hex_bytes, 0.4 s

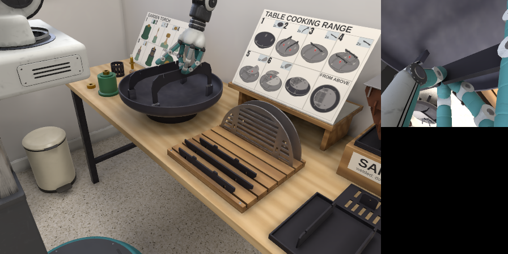R -20 387 1025, -28 93 -24, 63 -1 -78, 1, tips 0 -9 146, 100 -32 140, 6 6 146, -5 6 146, -100 -32 140. Base. Camera 568, 1 53 85, 100 -1 0

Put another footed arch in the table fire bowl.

82C7F486A80B7FD7FCFC58008008008008008008008008008007F87F1800800800800800800
